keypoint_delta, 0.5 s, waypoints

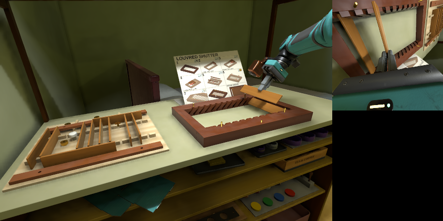R 426 233 782, -60 78 -19, -74 -63 -24, 5. Base. Camera 346, -2 37 93, 100 7 0

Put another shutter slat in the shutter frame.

R577529520479482491488486494 B500500500
